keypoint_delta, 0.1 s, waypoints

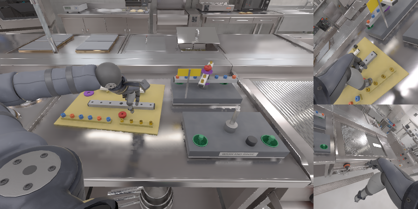R 516 148 3, 0 100 0, 66 0 75, 96, tips 15 -12 123, 21 106 124, 4 106 125, -13 107 122, -28 104 102. L -92 407 482, 0 100 0, -28 0 -96, 20, tips 16 -22 124, 15 -71 126, 6 -43 74, -10 -40 66, -21 -39 60. Base. Head 41 39. Camera 498, 0 64 77, 100 0 0

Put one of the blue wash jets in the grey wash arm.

R500500500 L429510499504501502497501504t500501500i500500499m500500500r500500500l500500500 B500500500 E498500
